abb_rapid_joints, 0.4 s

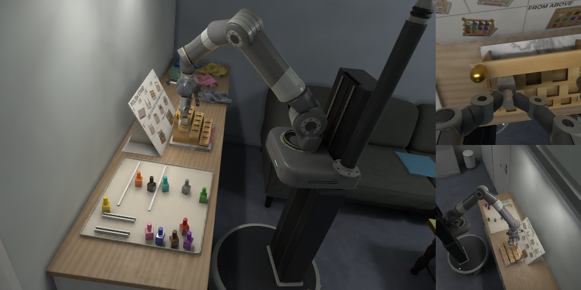R joints 9 43 -44 98 16 61 29, 480 -382 965, -3 -4 -100, -34 -94 5, 10, tips 0 -18 175, 30 98 176, 0 15 177, -30 98 176. Torso joints 797. Base. Camera 558 920 1687, -16 -81 -57, -99 10 13
MoveAbsJ [9.0,42.7,-43.6,98.2,15.5,61.4,28.7], vmax, fine, tool0;
g_MoveTo 9.8;
Set_thumb [0.0,-18.4,174.9];
Set_index [30.3,97.6,175.5];
Set_middle [0.0,14.7,177.0];
Set_ring [-30.3,97.9,175.6];
Set_torso [797.3];
Set_base [0.0,0.0,0.0];

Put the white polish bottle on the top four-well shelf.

MoveAbsJ [9.4,44.1,-43.0,97.9,16.1,60.8,28.8], vmax, fine, tool0;
g_MoveTo 0.0;
Set_thumb [0.0,-8.9,171.5];
Set_index [30.3,97.2,175.7];
Set_middle [0.0,0.2,171.0];
Set_ring [-30.3,97.8,175.7];
Set_base [0.2,0.0,0.0];
